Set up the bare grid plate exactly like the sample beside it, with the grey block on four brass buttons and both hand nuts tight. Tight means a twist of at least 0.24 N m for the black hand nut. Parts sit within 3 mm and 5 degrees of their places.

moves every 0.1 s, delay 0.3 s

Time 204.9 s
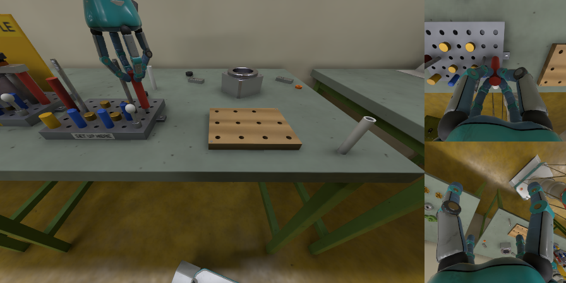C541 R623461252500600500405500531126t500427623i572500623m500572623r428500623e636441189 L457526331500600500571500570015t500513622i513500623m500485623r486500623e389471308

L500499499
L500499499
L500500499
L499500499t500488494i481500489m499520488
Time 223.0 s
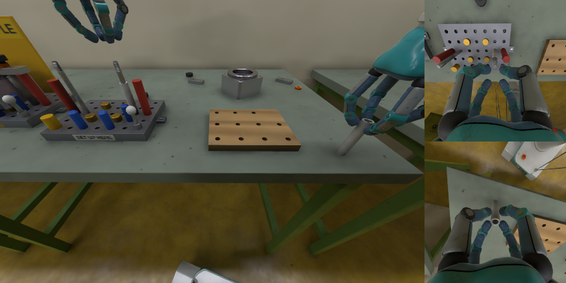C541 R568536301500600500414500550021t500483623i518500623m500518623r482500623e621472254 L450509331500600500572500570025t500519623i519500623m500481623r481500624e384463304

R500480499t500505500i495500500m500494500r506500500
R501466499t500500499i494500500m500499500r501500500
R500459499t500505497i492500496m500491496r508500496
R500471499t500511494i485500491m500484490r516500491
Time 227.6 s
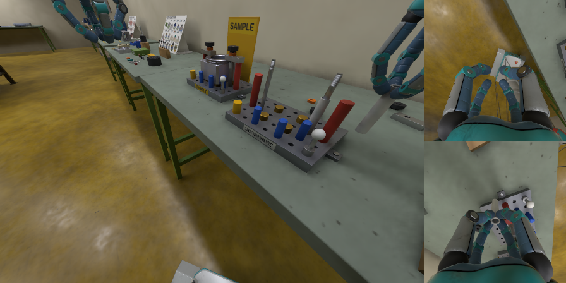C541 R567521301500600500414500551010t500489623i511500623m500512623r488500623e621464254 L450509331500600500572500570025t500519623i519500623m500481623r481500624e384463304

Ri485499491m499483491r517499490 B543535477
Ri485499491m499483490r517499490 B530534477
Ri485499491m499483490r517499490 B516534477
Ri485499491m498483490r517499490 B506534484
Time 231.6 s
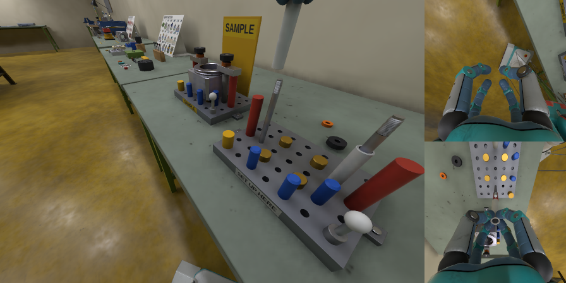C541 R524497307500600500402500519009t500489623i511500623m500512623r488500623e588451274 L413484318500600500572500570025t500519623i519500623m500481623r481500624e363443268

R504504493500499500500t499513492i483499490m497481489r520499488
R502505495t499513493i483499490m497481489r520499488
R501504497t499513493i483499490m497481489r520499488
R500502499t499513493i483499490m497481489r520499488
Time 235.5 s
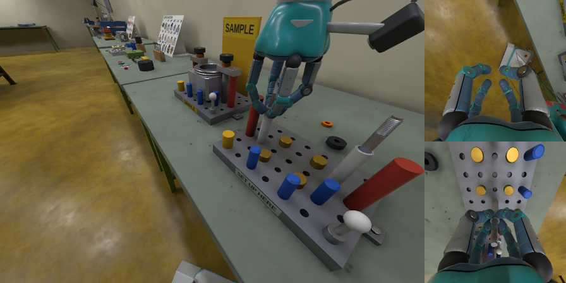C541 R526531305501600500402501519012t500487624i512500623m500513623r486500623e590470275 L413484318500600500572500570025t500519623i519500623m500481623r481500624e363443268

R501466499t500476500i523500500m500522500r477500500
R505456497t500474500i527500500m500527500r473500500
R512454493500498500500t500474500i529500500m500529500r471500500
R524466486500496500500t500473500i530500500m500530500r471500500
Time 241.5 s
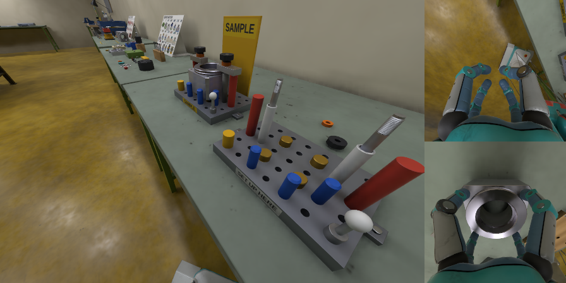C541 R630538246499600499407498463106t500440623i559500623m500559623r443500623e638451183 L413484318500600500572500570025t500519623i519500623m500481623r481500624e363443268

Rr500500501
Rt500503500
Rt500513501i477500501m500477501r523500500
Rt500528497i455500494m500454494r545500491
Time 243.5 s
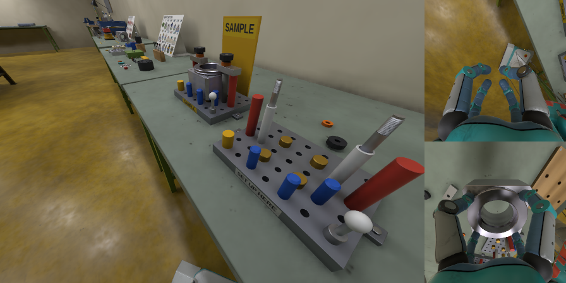C541 R602512259499600499402498479097t500448623i557500623m500558623r447500624e641452201 L413484318500600500572500570025t500519623i519500623m500481623r481500624e363443268

R453477521500508501500e480493553
R454477521501508500500e475491551
R454477521501508500500i441501481m501440481r555501479e471490548
R454477521500507501500i441501481m501440481r555501479e468489544
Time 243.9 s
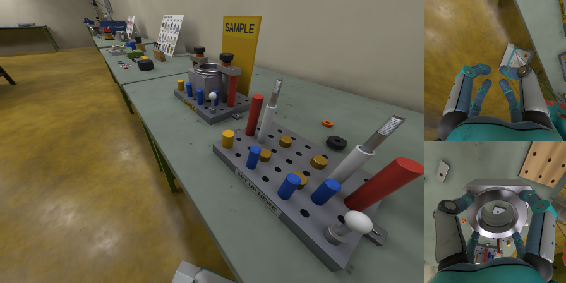C541 R579504270498600499400498492097t500448623i557500623m500558623r448500624e637454226 L413484318500600500572500570025t500519623i519500623m500481623r481500624e363443268

R453477520500507501500i441501481m502440481r555501479e465487540
R454477520500508500500i441501481m502440481r555501479e462485536
R455479520500508500500i441501481m502440481r555501479e460486532
R459491518501507500500i441502481m502440481r555502479e465493526
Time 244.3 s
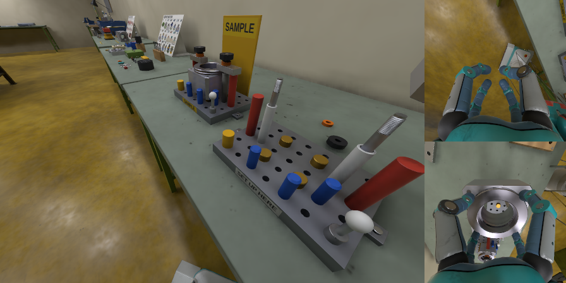C541 R562497279498600500400498503097t500448623i558500623m500558623r448500624e624450247 L413484318500600500572500570025t500519623i519500623m500481623r481500624e363443268

R467505514501505501500i441502481m502440481r555502479e472500520
R482513508i441502481m502440481r555502479e485506512
R495512502i441502481m502440481r555502479e496508505
R501508498500500500500i441502481m502440481r555502479e501506501
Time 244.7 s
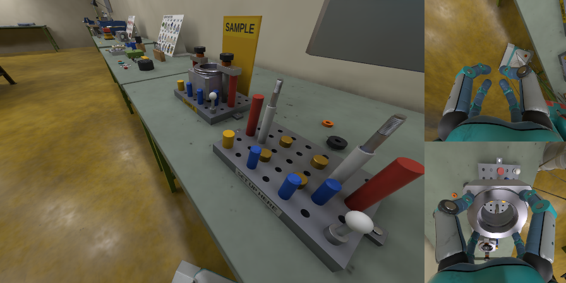C541 R540491289499600499401499516097t500448623i557500623m500558623r448500624e607445262 L413484318500600500572500570025t500519623i519500623m500481623r481500624e363443268

R500501497i441502481m502440481r555502479e501502500
R499497499i441502481m502440481r555502479e500500500
Ri441502481m502440481r555502479e501498499
Ri441502481m502440481r555502479
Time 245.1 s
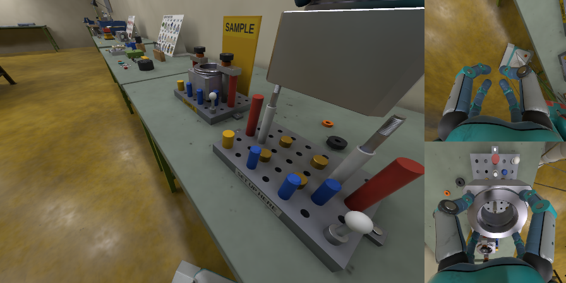C541 R535498291498600499402498518096t500448623i558500623m500558623r448500624e603449266 L413484318500600500572500570025t500519623i519500623m500481623r481500624e363443268

Ri441502481m503440481r555502479
Ri441502481m503440481r555502479
Ri441502481m503440481r555502479
Ri441502481m503440481r555502479
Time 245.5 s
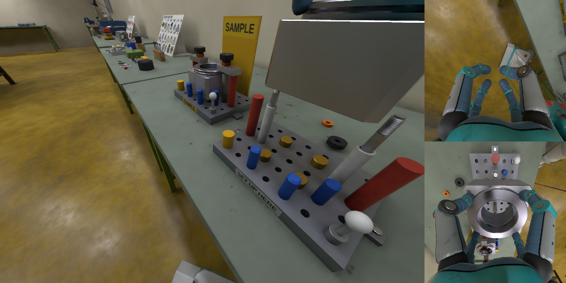C541 R535499292498600500402498518096t500448623i558500623m500558623r448500624e603449266 L413484318500600500572500570025t500519623i519500623m500481623r481500624e363443268

Ri440503481m503440481r555503479
R499493498i440503481m503440481r555503479
R499493497i440503481m503440481r555503479
Rt500538491i440503481m503440481r555503480
Ri440503481m503440481r555503480
R500494499i440503481m503440481r555503480
Ri440503481m503440481r555503480
R500498499i440503481m503440481r555503480
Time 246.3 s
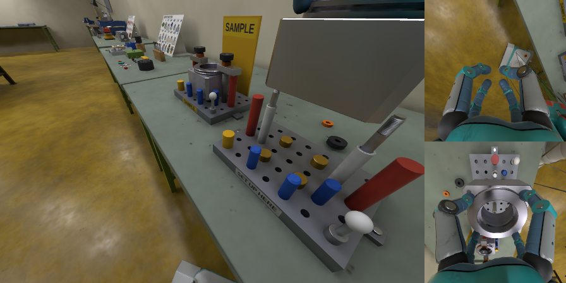C541 R535499291498600499402498518096t500448623i558500623m500558623r448500624e603449266 L413484318500600500572500570025t500519623i519500623m500481623r481500624e363443268

R501504500501500501500i440503481m503439481r555503480
R501511501i440503481m503439481r555503480
R501517500i440503480m503440481r555503480 L500498499
R500517498i440503480m503440481r555503480
R499512498t500537491i440503480m503440481r555503480
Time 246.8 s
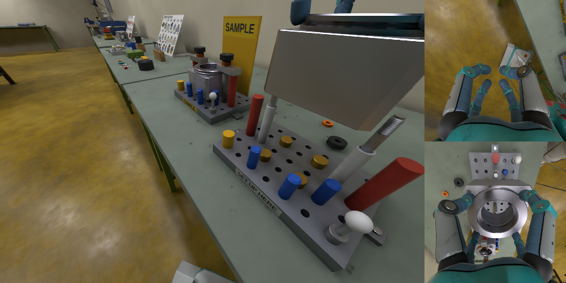C541 R535501292498600500402498518096t500448623i558500623m500558623r448500624e604450266 L413484318500600500572500570025t500519623i519500623m500481623r481500624e363443268

R499504499i440503481m503440481r555503480
R500498499i440503481m503440481r555503480
R500495499i440503481m503439481r555503480
R499495499i440503480m504439480r555503480
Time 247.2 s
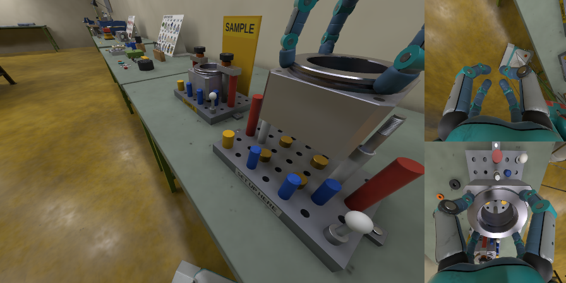C541 R536511292498600500402498518097t500448623i558500623m500558623r448500624e604456266 L413484319500600500572500570025t500519623i519500623m500481623r481500624e363443268

Ri440503480m504440480r554503480
R499495498i440503481m504440481r554503480
R500496498i441503481m504440481r554503480
R500497498i440503480m504440480r554503480
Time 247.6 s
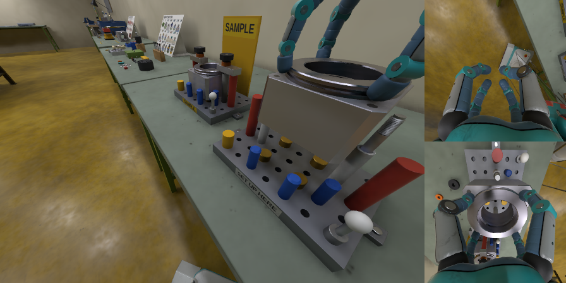C541 R535512292498600500402498518096t500448623i558500623m500558623r448500624e604457267 L413484319500600500572500570025t500519623i519500623m500481623r481500624e363443268

R500497499i440503480m504439480r554503480
Ri440503480m504440480r554503480
Ri441503481m504440481r554503480
Ri441503481m504440481r554503480
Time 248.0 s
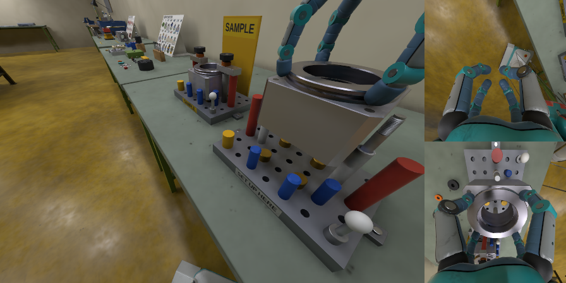C541 R536513292498600500402498518097t500448623i558500623m500558623r448500624e604457267 L413484319500600500572500570025t500519623i519500623m500481623r481500624e363443268

Ri440503480m504440480r554504480
R499499498i440504480m504439480r554504480
R499508498i440504481m504440481r554504481
R499514498i440504480m504440481r554504480
R499515498i440504480m504440481r554504480e500508501
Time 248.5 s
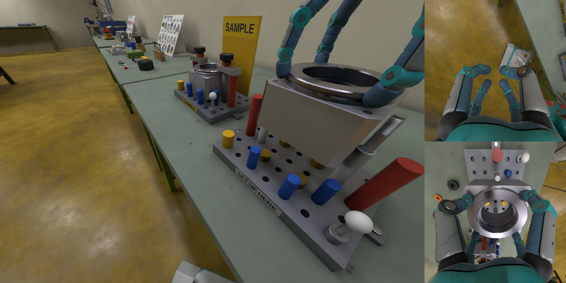C541 R536513292498600500402498518097t500448623i558500623m500558623r448500624e605457267 L413484319500600500572500570025t500519623i519500623m500481623r481500624e363443268

R499513498i440504481m504440481r554504481e501509501
R500509498i440504481m504440481r554504481e500506501
R500504499i440504480m504440481r554504481e500503500
R500499499i440504480m504440481r554504481e500501500
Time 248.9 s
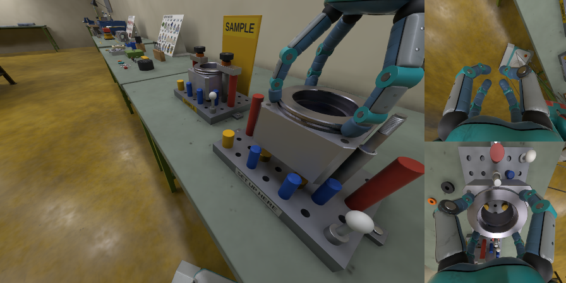C541 R535522292498600500402498518097t500448623i558500623m500558623r448500624e604461267 L413484319500600500572500570025t500519623i519500623m500481623r481500624e363443268

Ri440504480m504440481r554504481e500498500
Ri440504480m504440481r554504481
Ri441504481m504440481r554504481
Rt500536492i441504481m504440481r554504481
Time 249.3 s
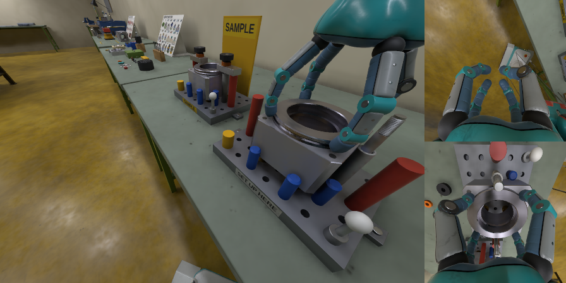C541 R536526292498600500402498518097t500448623i558500623m500558623r448500624e604464268 L413484319500600500572500570025t500519623i519500623m500481623r481500624e363443268

R499494498i440504480m505440481r553504481
Ri440504480m505440481r553504481
R500495499i440504480m505440481r553504481
R501496499i440504481m505440481r553504482
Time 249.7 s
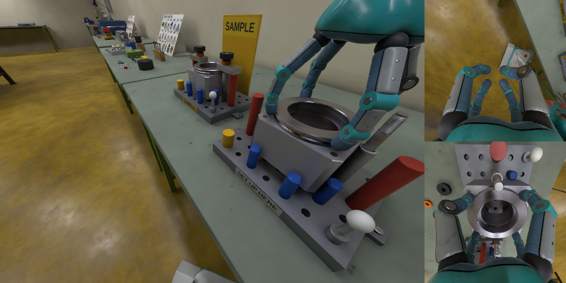C541 R536525292498600500402498518097t500448623i558500623m500558623r448500624e604464268 L413484319500600500572500570025t500519623i519500623m500481623r481500624e363443268

R500497499i440504481m505440481r553504482
R500497499i440504480m505440481r553504481
R500497498i440504480m505440481r553504482
R500497498i440504480m505440481r553504482
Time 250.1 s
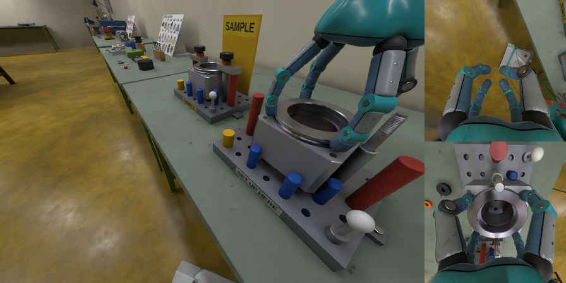C541 R536526292498600500402498518097t500448623i557500623m500558623r448500624e604464268 L413484319500600500572500570025t500519623i519500623m500481623r481500624e363443268

R500498498i440504480m505441482r553504482
Ri440504480m505441482r553505482
Ri439504480m505440481r553505482
R499496498i439504480m505440481r553505482
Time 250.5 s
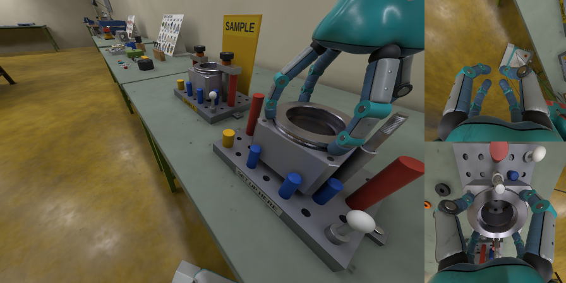C541 R536527292498600500402498518097t500448623i557500623m500558623r448500624e604465268 L413484319500600500572500570025t500519623i519500623m500481623r481500624e363443268

Ri440504480m505440481r553505482
Ri440505480m505440481r553505482
R500499499t500523497i460503494m503460495r535503494
Rt500504500i493501501m501493501r506501500
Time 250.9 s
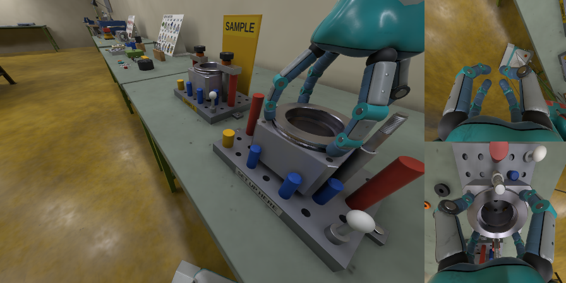C541 R536528292498600500402498518097t500448623i557500623m500558623r447500624e604465268 L413484319500600500572500570025t500519623i519500623m500481623r481500624e363443268

R500497498t500499500i501500500m500501500r499500500
Rt500498500i502500500m500502500r498500500
R500496499t500497500i503500500m500503500r497500500
R500495499t500492500i506500500m500505500r495500500
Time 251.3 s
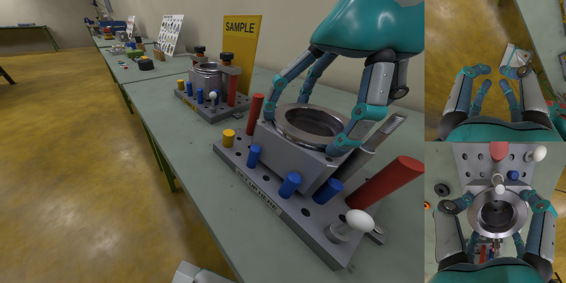C541 R536528292498600500402498518099t500447623i558500623m500559623r446500624e604465268 L413484319500600500572500570025t500519623i519500623m500481623r481500624e363443268

R500491499t500487500i510500500m500510500r489500500
R500484499t500491500i506500500m500506500r492500500
R500476499i501500500m500501500
R500471499i497500500m500496500
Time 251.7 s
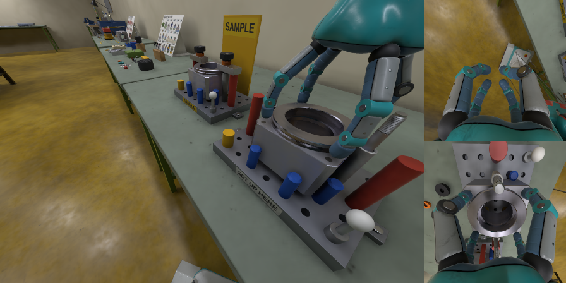C541 R536527292498600500402498518109t500441623i563500623m500564623r442500624e604465268 L413484319500600500572500570025t500519623i519500623m500481623r481500624e363443268

R500474500t500501500i497500500m500496500
R500485500
hold
hold
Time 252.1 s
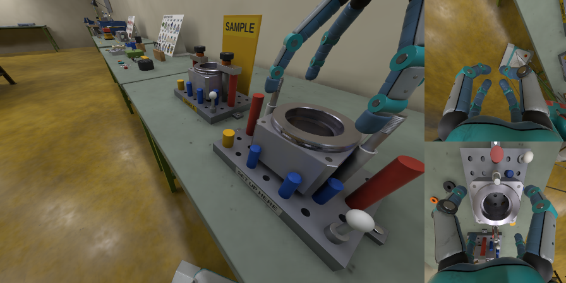C541 R536517292498600501402497518119t500434623i566500623m500567623r435500624e605460267 L413484319500600500572500570025t500519623i519500623m500481623r481500624e363443268

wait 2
R500499499
R500499500
R500499500
hold
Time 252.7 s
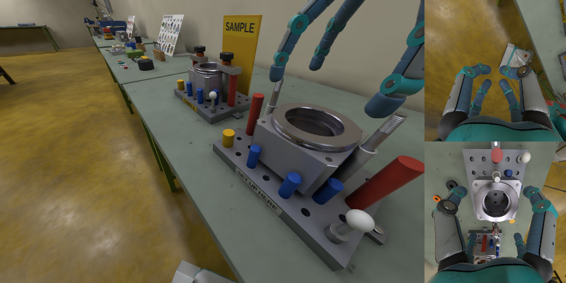C541 R536515292498600500402498518116t500435623i565500623m500565623r435500624e605458267 L413484319500600500572500570025t500519623i519500623m500481623r481500624e363443268

hold
R510490500500496500500t500501500i498500500m500498500r501500500
R523484500500491500500t500510500i490500500m500490500r509500500
R535494501500487500500t500511500i489500500m500489500r510500500e525495481
R543509501500483499500t500510500i489500500m500489500r510500500e530503477
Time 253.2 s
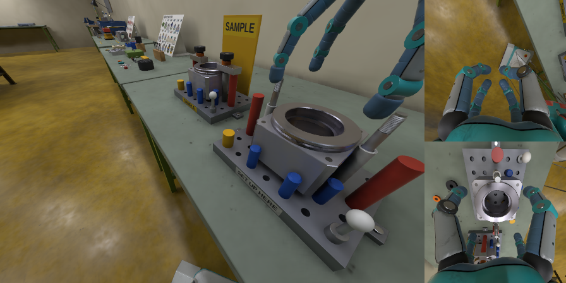C541 R536515292498600500401498517116t500435623i565500623m500565623r435500624e605458267 L413484319500600500572500570025t500519623i519500623m500481623r481500624e363443268

R546515501500481499500t500506500i489500500m500489500r510500500
R547516501500481500500t500504500i489500500m500489500r510500500
R547516502500482500500t500504500i489500500m500489500r510500500
R546516502500481499500t500506500i489500500m500489500r511500500
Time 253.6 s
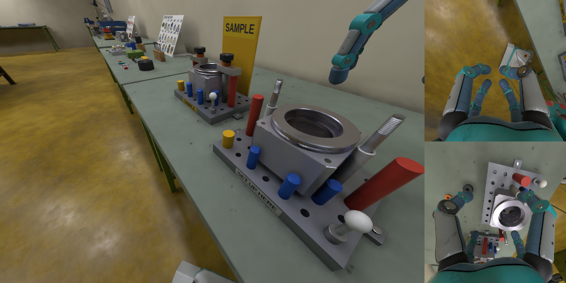C541 R553515293498600500400498495094t500446623i554500623m500554623r445500624e615458259 L413484319500600500572500570025t500519623i519500623m500481623r481500624e363443268

R546516502500481499500t500508500i495500500m500495500r510500500
R547516502501481499500t500509500i495500500m500495500r505500500
R547516501501481499500t500508500r504500500
R546516501500481500500t500502499i491500498m500491498r509500498
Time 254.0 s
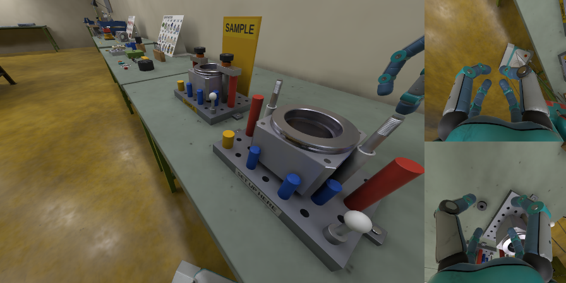C541 R571522294498600499404498470079t500450623i543500623m500543623r455500624e627463247 L413484319500600500572500570025t500519623i519500623m500481623r481500624e363443268

R546516502500481500500t500514497i476500493m500476493r525500493
R547516502501481499500t500505499i494500499m500494499r506500498
R547516501501481499500t500502500i506500501m500506501r494500501e507501485
R546516501500481500500
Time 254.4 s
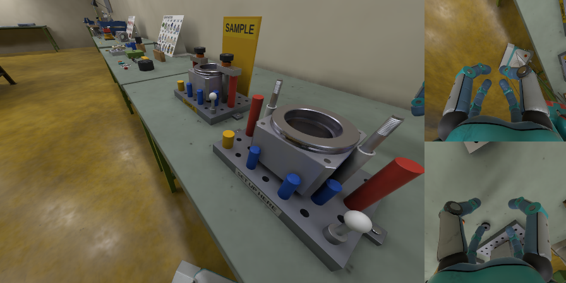C541 R594531295499600499419498442063t500459623i536500623m500536623r464500623e634466237 L413484319500600500572500570025t500519623i519500623m500481623r481500624e363443268

R543518502500482500500t500497501
R537520501501485499500i504500501
R522514500501491499500
R507505500
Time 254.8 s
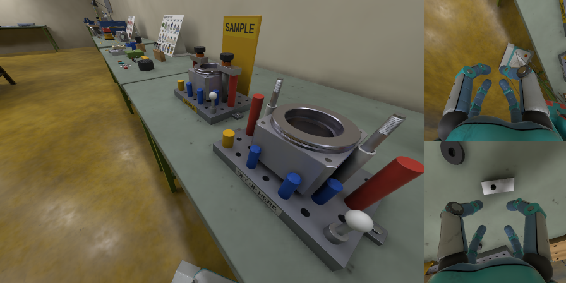C541 R615539296499600499438499421058t500463623i535500623m500535623r465500623e637468230 L413484319500600500572500570025t500519623i519500623m500481623r481500624e363443268

R500500500
R499499500500500500500
hold
hold
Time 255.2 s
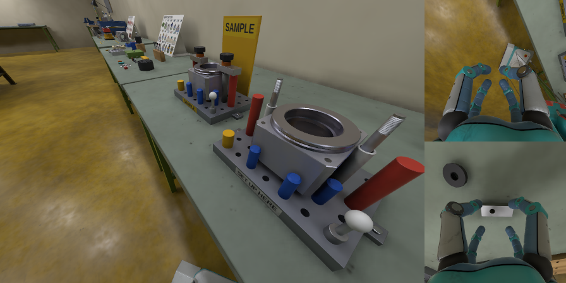C541 R623545296500600500448500415061t500463623i538500623m500538623r463500623e638471228 L413484319500600500572500570025t500519623i519500623m500481623r481500624e363443268

hold
R500498499
R500500499
R499508501500501500500
R499516502500502500500
R499516502500502500500
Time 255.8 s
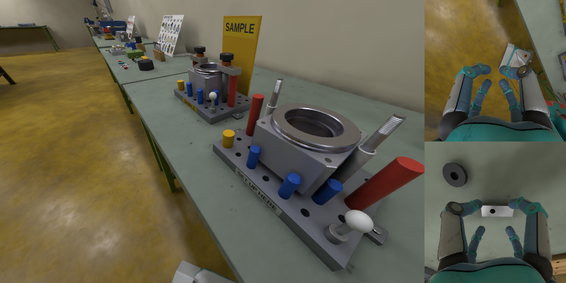C541 R623545296500600500448500415061t500463623i538500623m500538623r463500623e638471228 L413484319500600500572500570025t500519623i519500623m500481623r481500624e363443268

R499511501
hold
R500500499
hold
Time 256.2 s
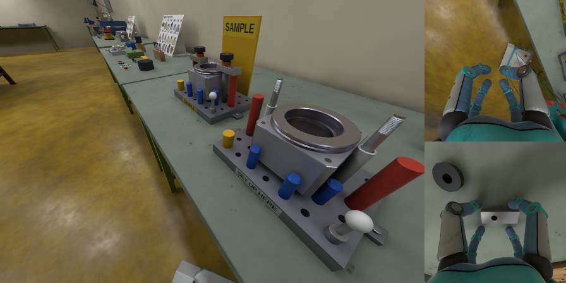C541 R623551297500600500446500416062t500463623i538500623m500538623r463500623e637474230 L413484319500600500572500570025t500519623i519500623m500481623r481500624e363443268

hold
Rt500505500i495500500m500496500r505500500
hold
Rt500505500i495500500m500496500r505500500
Rt500505500i495500500m500496500r505500500
Rt500505500i495500500m500496500r505500500
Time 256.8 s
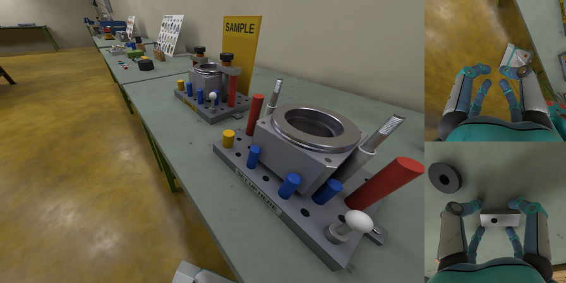C541 R623552297500600500446500416060t500463623i537500623m500537623r463500623e637475230 L413484319500600500572500570025t500519623i519500623m500481623r481500624e363443268

Rt500505500i495500500m500496500r505500500
Rt500505500i495500500m500496500r505500500
Rt500505500i495500500m500496500r505500500
Rt500505500i495500500m500496500r505500500
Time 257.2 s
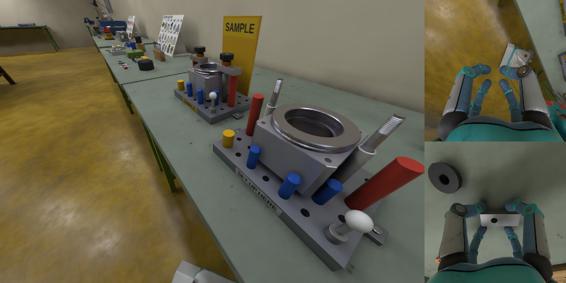C541 R623552297500600500446500416049t500470623i531500623m500533623r469500623e637475230 L413484319500600500572500570025t500519623i519500623m500481623r481500624e363443268

Rt500499500i494500500m500496501r501500500
Rt500499500i497500500m500496501
Rt500501499i498500499m500500501r502500499
Rt500509497i489500495m500491496r512500496
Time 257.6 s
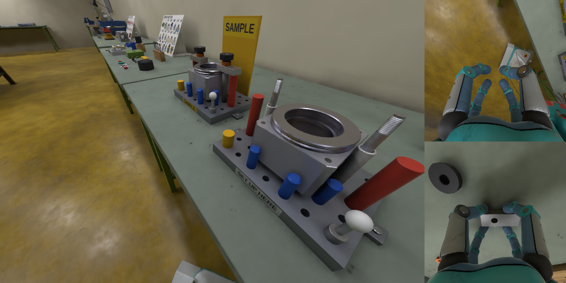C541 R623552297500600500446500416040t500475623i526500623m500528623r473500623e637475230 L413484319500600500572500570025t500519623i519500623m500481623r481500624e363443268

Rt500516494i480500491m500482492r521500492
Rt500519492i474500487m500475488r526500488
hold
Rm500477489
Rm500478489r524500488
hold
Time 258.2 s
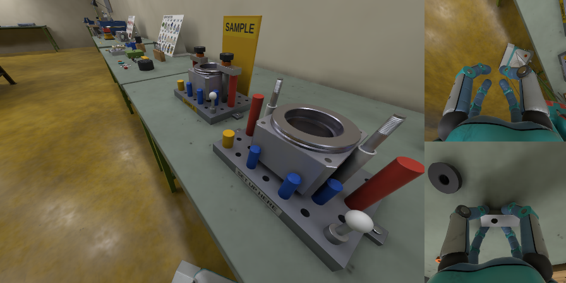C541 R623552297500600500446500416034t500477623i523500623m500525623r476500623e637475230 L413484319500600500572500570025t500519623i519500623m500481623r481500624e363443268

hold
hold
hold
R500497499
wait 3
R499484500
R495471499
R481468495500498500500
R466472491500495500500
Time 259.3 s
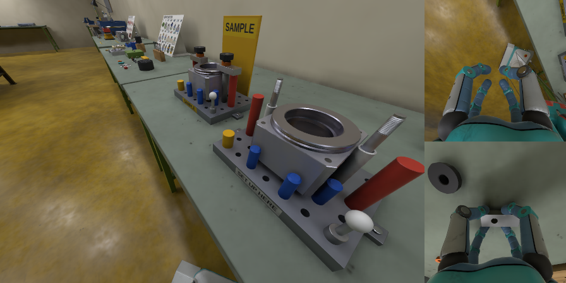C541 R623552297500600500446500416034t500477623i523500623m500525622r476500623e637475230 L413484319500600500572500570025t500519623i519500623m500481623r481500624e363443268

R458475489500494500500
R456476489500494500500i477501488r525501487e498488505
R456478489500494500500e497489509
R456478489500494500500i477501489m500478490r525501488e494491512
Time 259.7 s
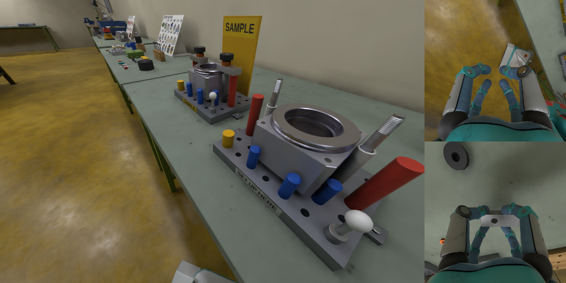C541 R615541295500600500449500414034t500477623i523500623m500525622r476500623e637470229 L413484319500600500572500570025t500519623i519500623m500481623r481500624e363443268

R456478489500494500500i477501489r524501488e493491514
R455478489500494500500t500517492i477501489r524501488
R456478488499494500500i477501489r524501488
R456477489500494501500i477501489r524501488
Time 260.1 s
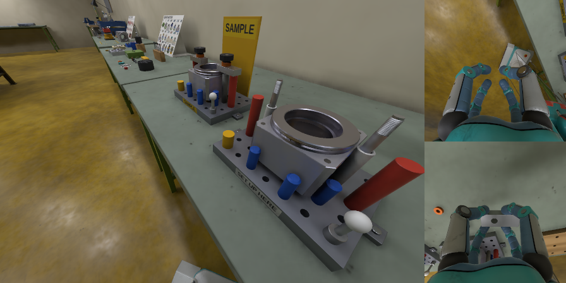C541 R598533291500600500456500410034t500477623i523500623m500525622r476500623e636466232 L413484319500600500572500570025t500519623i519500623m500481623r481500624e363443268

R456478489500494501500i477501489r524501488
R456478489500494500500i477502489r524502488
R456478489500494500500i477502489r524502488
R456478489500494500500i477502489r524502488
